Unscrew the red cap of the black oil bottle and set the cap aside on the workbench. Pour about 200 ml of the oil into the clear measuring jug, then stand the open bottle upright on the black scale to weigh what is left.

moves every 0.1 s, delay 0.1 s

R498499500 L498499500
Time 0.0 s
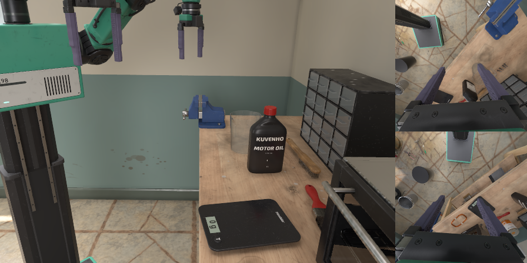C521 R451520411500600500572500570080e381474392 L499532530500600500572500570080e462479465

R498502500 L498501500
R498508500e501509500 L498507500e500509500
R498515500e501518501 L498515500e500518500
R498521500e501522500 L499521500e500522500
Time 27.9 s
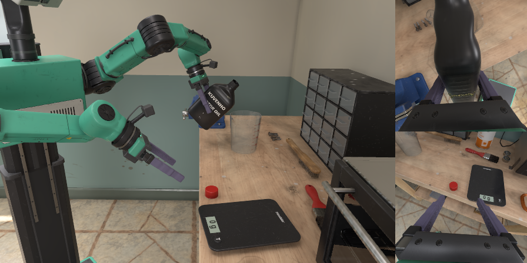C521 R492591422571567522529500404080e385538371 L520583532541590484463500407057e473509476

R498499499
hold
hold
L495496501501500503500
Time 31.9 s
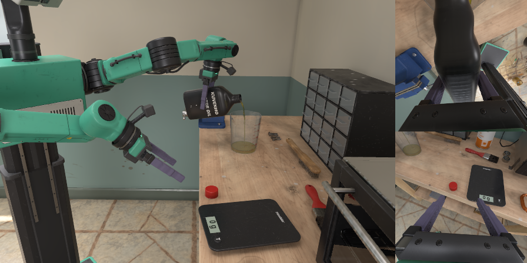C521 R492591421571567522529500404080e385538371 L513580535487599505463500407057e478523473

L497496500501500502500
L498496500501500502500
L498496500501500502500
hold
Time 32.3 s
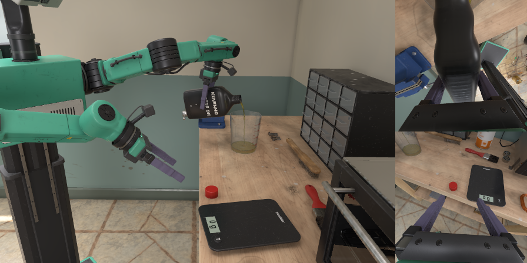C521 R492591421571567522529500404080e385538371 L513580535484599506463500407057e479523473

L497496500
hold
hold
hold
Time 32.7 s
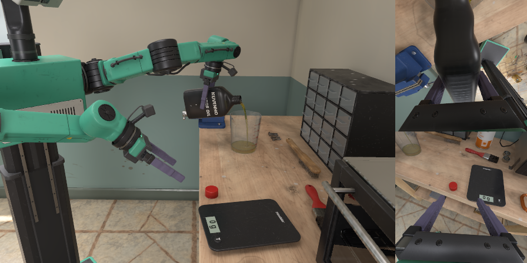C521 R492591421571567522529500404080e385538371 L512580535483598507463500407057e479524473

hold
hold
hold
hold
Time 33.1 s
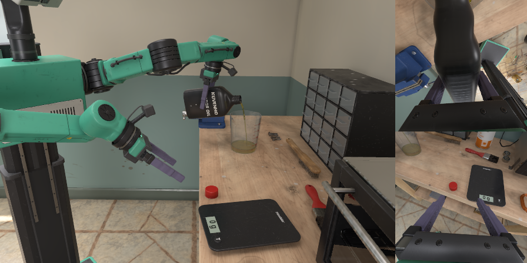C521 R492591421571567522529500404080e385538371 L512580535483598507463500407057e479524473

hold
hold
hold
hold
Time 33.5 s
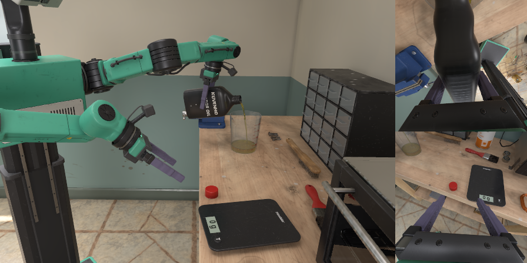C521 R492591421571567522529500404080e385538371 L512580535483598507463500407057e479524473

hold
hold
hold
hold
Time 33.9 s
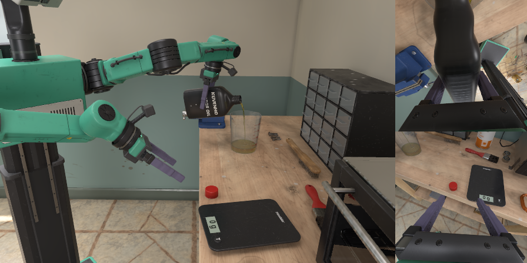C521 R492591421571567522529500404080e385538371 L512580535483598507463500407057e479524473

hold
hold
hold
hold
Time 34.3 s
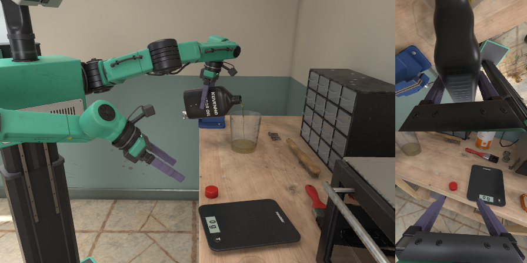C521 R492591421571567522529500404080e385538371 L512580535483598507463500407057e479524473

L498496499500501501500
hold
hold
hold
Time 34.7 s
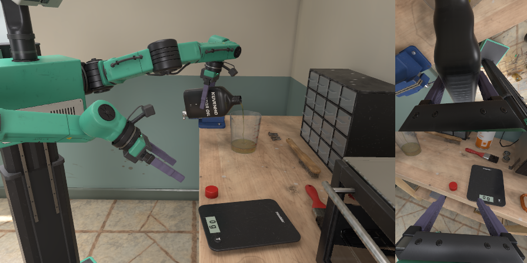C521 R492591421571567522529500404080e385538371 L512580535482598507463499407057e479524473

hold
hold
hold
hold
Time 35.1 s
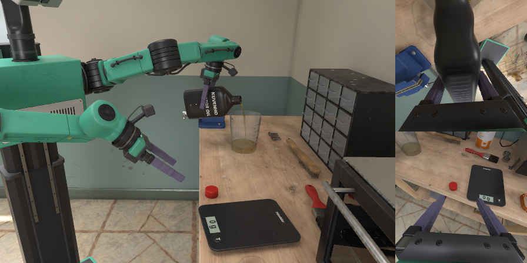C521 R492591421571567522529500404080e385538371 L512580535482598507463499407057e479524473

hold
hold
hold
hold
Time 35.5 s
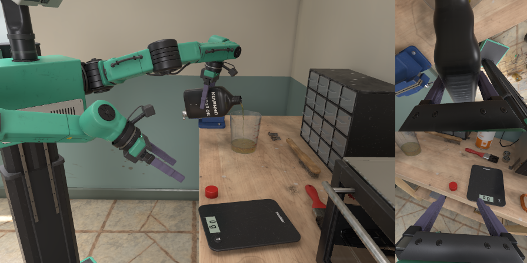C521 R492591421571567522529500404080e385538371 L512580535482598507463499407057e479524473

L498497500500500499500
L498497500499499496500
L499498499498499493500
L501498498496500489500
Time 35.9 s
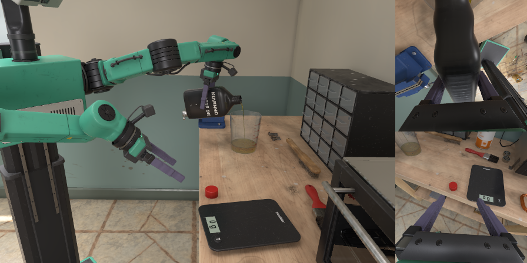C521 R492591421571567522529500404080e385538371 L513580535484599506463500407057e479523473

L502497498495500487500
L502498498495500487500e495487500
L502499498495500488500
L503500497495500488500
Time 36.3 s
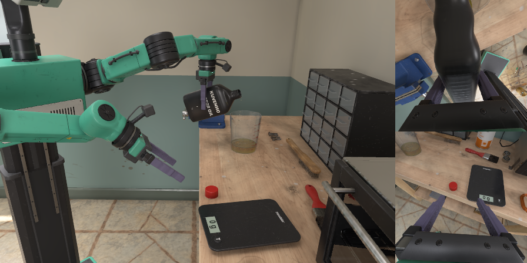C521 R492591421571567522529500404080e385538371 L514581534503600499463500407057e476519472

L504501497496500487500
L505500497495500487500
L505499497495500487500e495488507
L504499498496500488500e495489507
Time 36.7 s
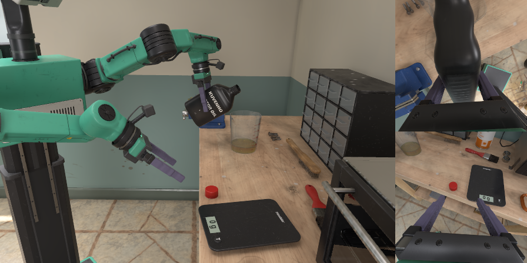C521 R492591421571567522529500404080e385538371 L518583533525596490463500407057e474512474

L503498497496500490500e497492506
L502497498496500492500
L501497498498500493500
L499497499499500496500
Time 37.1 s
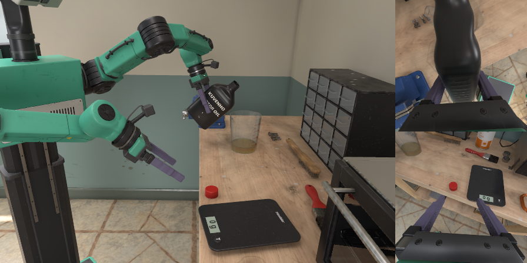C521 R492591421571567522529500404080e385538371 L520583532538591484463500407057e473510476

hold
L498497500
hold
L498496499
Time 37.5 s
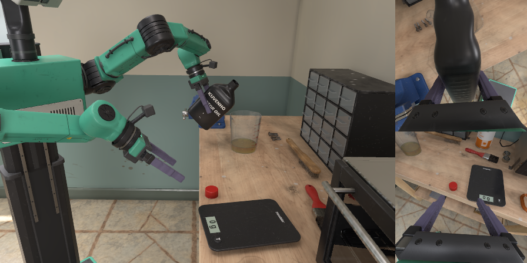C521 R492591421571567522529500404080e385538371 L520584532541590484463500407057e473509476

L498495494499501499500
L497494487498503499500
L498491475497506497500
L499488464495508496500
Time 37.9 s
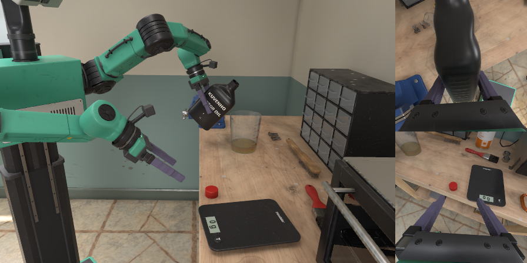C521 R492591421571567522529500404080e385538371 L520583528541589480460499408057e471508474

L499485455494510495500e484488485
L498484450493512495500e482487484
L498484448493512494500e482490484
L499484448492512494500e482492485
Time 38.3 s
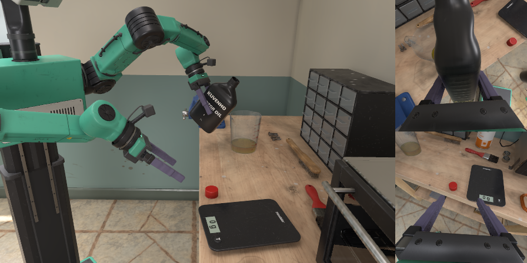C521 R492591421571567522529500404080e385538371 L521578507544583466445494416057e463503466

L500485448492512495500e483493487
L501487448493512494500e484495488
L502492449493512494500e488498490
L505496450493511495500e493501492
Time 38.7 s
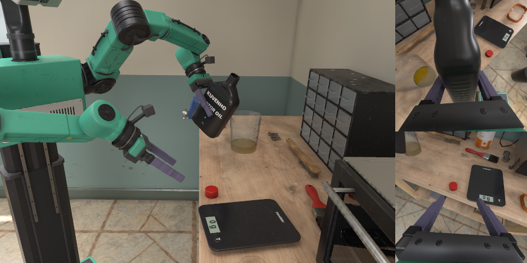C521 R492591421571567522529500404080e385538371 L521573487543576451432491427057e457501461

L508501450493511495500e498504493
L510506450493511495500e502506495
L511507451493511495500e504508496
L510507451493510494500e506510495
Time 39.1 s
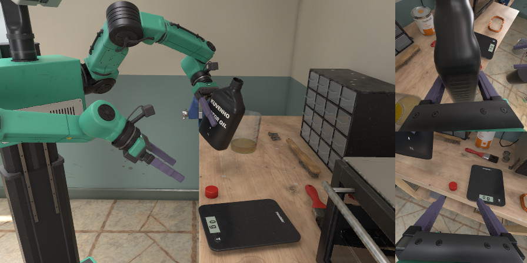C521 R492591421571567522529500404080e385538371 L525575464539567437420490440057e455502458

L510507452493510494500e508511495
L510507452494510495500e510512497
L510508452494510495500
L510507451493510495500
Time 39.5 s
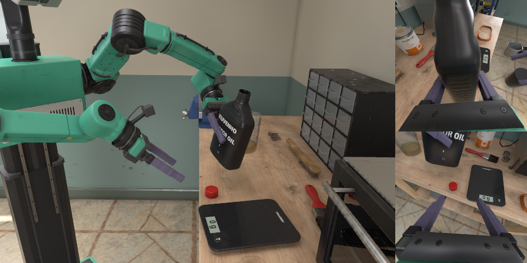C521 R492591421571567522529500404080e385538371 L531580442532558425411491455057e458507456

L510507451493510494500
L510507452493510494500
L510507453493510495500e514530495
L510507455493509495500e511535492
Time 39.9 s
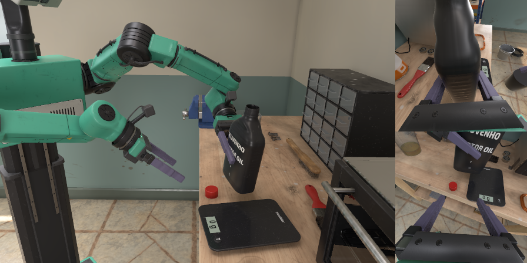C521 R492591421571567522529500404080e385538371 L536585420523548415405495471057e463516454

L508509460494508495500e511535495
L506511468495506496500
L503512481497504497500
L501511491
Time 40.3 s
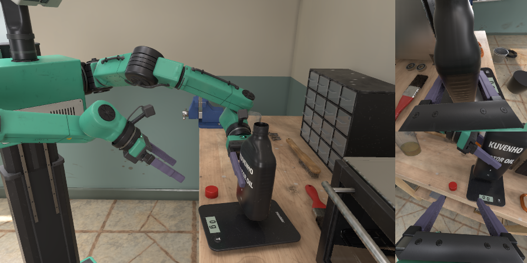C521 R492591421571567522529500404080e385538371 L540591402514539409401499484057e468530452

L500509498499500499500e503516500
L498507500e502515498
L497503500
L498500501
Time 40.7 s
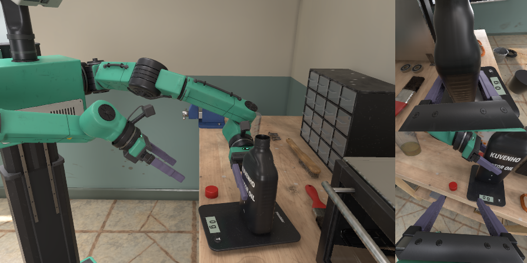C521 R492591421571567522529500404080e385538371 L541596399513538408401500486057e470536452

hold
hold
hold
L498498500500500500500
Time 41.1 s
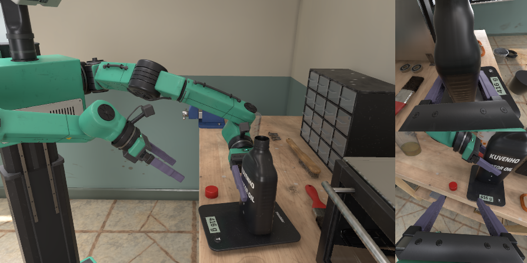C521 R492591421571567522529500404080e385538371 L540597399513537408401500486057e470537452

hold
hold
hold
L498499500500500500523
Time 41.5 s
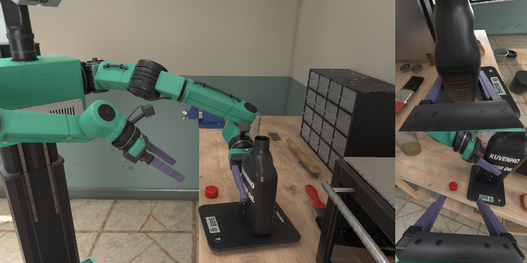C521 R492591421571567522529500404080e385538371 L541597399513537408401500486057e470537452

hold
hold
hold
hold
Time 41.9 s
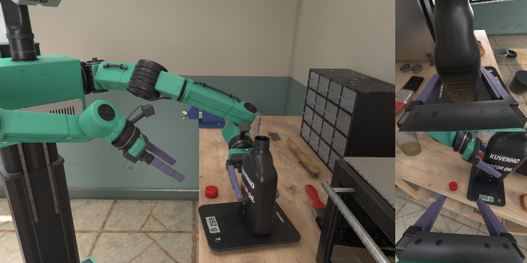C521 R492591421571567522529500404080e385538371 L540597399513537408401500486080e470537452

L498498503
L498497506
L497494510
L496491515
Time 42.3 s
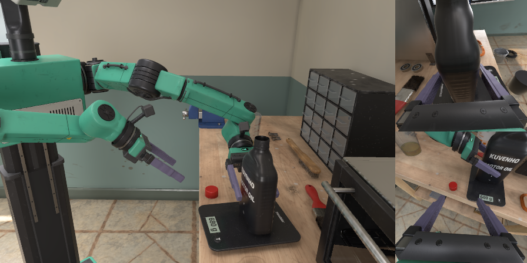C521 R492591421571567522529500404080e385538371 L540596401513537408401500485080e470536452

L495486521
L494482526
L494479531
L494477533
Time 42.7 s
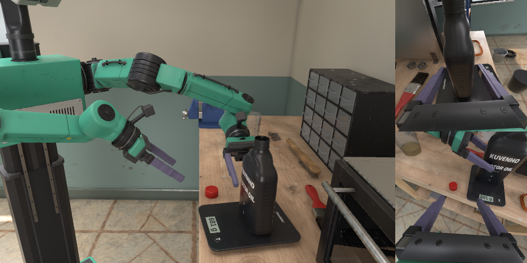C521 R492591421571567522529500404080e385538371 L539590411514537408401500485080e469530453

L493478531
L494480528
L496485521
L497490513
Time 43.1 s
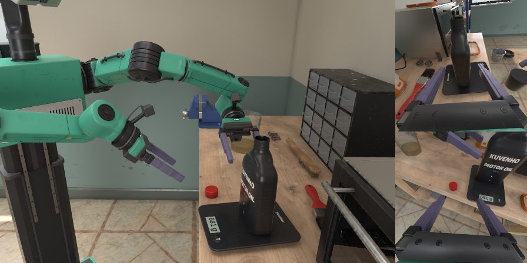C521 R492591421571567522529500404080e385538371 L537582423514537408401500485080e469525455

L497495506
hold
hold
hold
